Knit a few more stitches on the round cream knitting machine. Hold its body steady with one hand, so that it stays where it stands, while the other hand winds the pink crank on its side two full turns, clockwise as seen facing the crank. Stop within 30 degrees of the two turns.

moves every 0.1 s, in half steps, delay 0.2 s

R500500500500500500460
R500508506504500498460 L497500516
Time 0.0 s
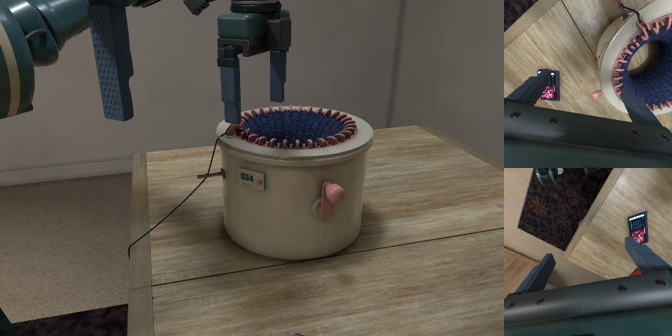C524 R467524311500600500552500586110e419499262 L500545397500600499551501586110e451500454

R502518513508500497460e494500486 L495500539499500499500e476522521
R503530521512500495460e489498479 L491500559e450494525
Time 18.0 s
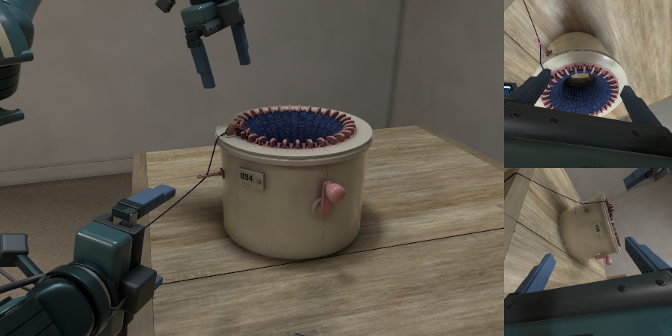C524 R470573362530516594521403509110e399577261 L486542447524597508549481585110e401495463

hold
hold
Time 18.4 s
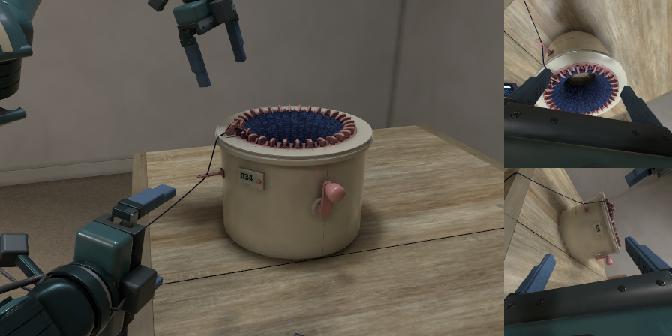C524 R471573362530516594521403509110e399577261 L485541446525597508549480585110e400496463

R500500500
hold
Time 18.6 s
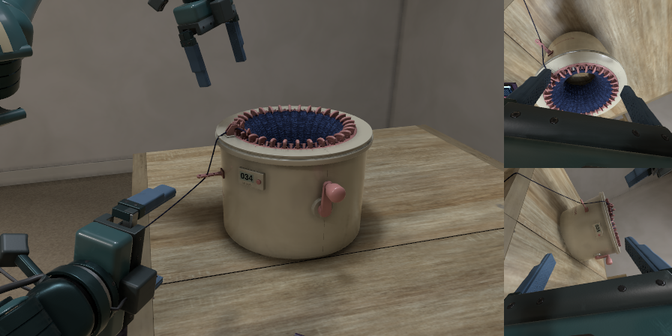C524 R470573362530516594521403509110e399577261 L485541446525597508549480585110e400496463

hold
hold
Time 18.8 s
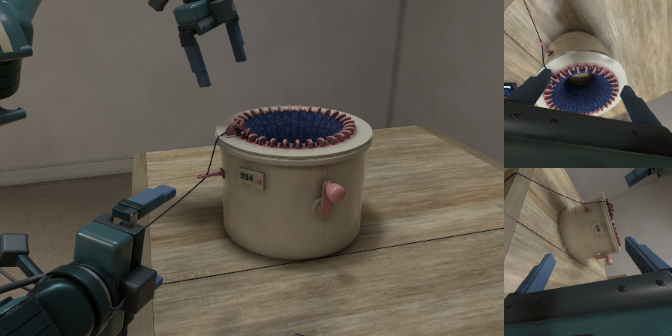C524 R470573362530516594521403509110e399577261 L485541446525597508549480585110e400496463

hold
hold
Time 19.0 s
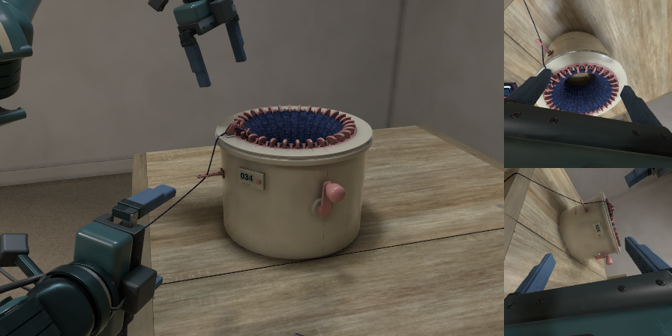C524 R470573362530516594521403509110e399577261 L485541446525597508549480585110e400496463

hold
hold
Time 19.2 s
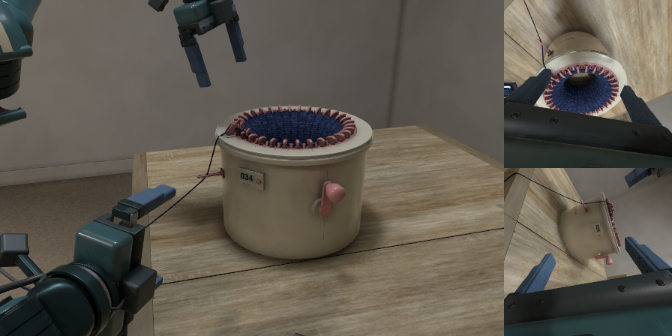C524 R470573362530516594521403509110e399577261 L485541446525597508549480585110e400496463

hold
hold
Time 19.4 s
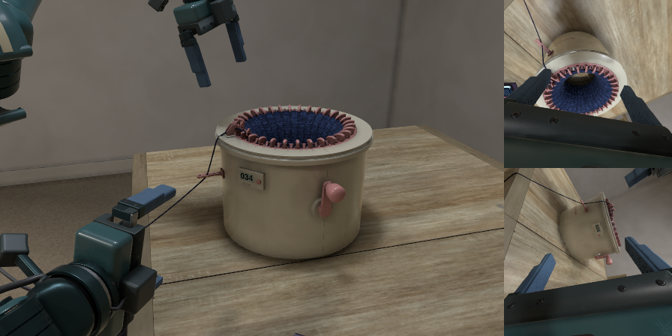C524 R471573362530516594521403509110e399577261 L485541446525597508549480585110e400496463

hold
hold
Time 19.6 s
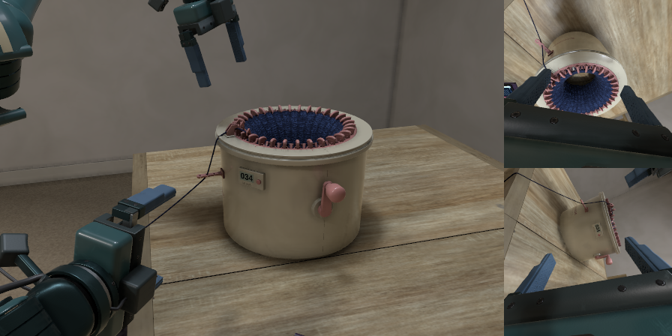C524 R471573362530516594521403509110e399577261 L485541446525597508549480585110e400496463

hold
hold
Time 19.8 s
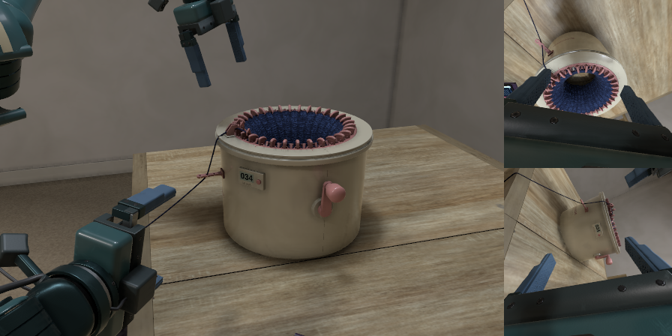C524 R470573362530516594521403509110e399577261 L485541446525597508549480585110e400496463

hold
hold
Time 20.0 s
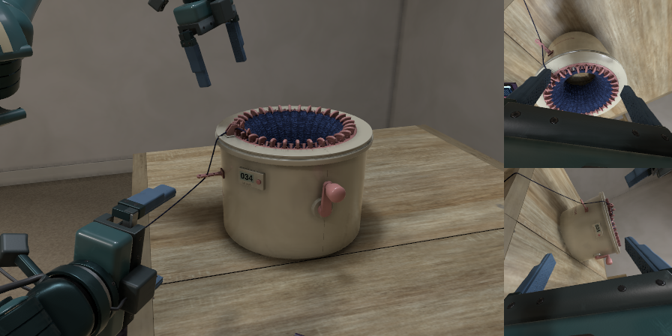C524 R470573362530516594521403509110e399577261 L485541446525597508549480585110e400496463

hold
hold
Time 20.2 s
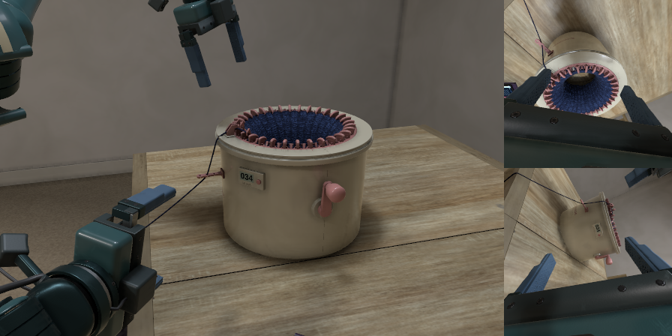C524 R470573362530516594521403509110e399577261 L485541446525597508549480585110e400496463

hold
hold
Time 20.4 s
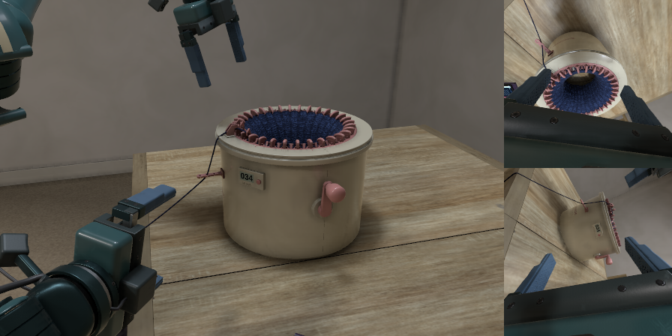C524 R470573362530516594521403509110e399577261 L485541446525597508549480585110e400496463

done
